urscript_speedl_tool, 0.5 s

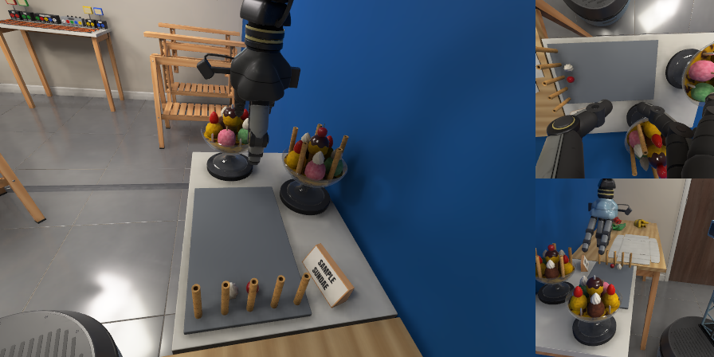R 1 237 436, 0 100 4, -10 -4 99, 40, tips 0 -33 176, 30 125 156, 0 31 178, -30 125 157. Camera 462, 7 59 81, 99 -12 0

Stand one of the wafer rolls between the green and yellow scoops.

speedl(in_tool([-0.104, -0.256, 0.061, -0.03, 0.00, -0.06]), a=5)
rq_move(187)
set_thumb([0.000, 0.000, 0.000])
set_index([0.000, 0.000, 0.000])
set_middle([0.000, 0.000, 0.000])
set_ring([0.000, 0.000, 0.000])
